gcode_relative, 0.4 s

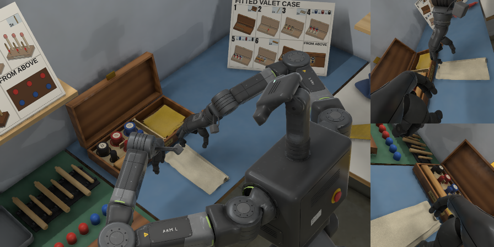R 465 -49 93, 1 1 -100, 85 52 1, 58, tips 15 10 124, 24 84 125, 6 83 125, -10 40 66, -21 39 60. L 430 157 182, 0 1 -100, -57 82 1, 33, tips 15 -23 124, 24 -71 125, 7 -70 125, -10 -40 66, -21 -39 59. Base. Camera -484 926 1496, 51 -51 -69, -73 -68 -5

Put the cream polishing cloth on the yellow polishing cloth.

T1 G91 G1 X-4.5 Y4.1 Z-4.4 A-0.1 B-0.1 C-7.4 S58.2
T2 G91 G1 X0.0 Y0.0 Z0.0 A0.0 B0.0 C0.0 S32.4
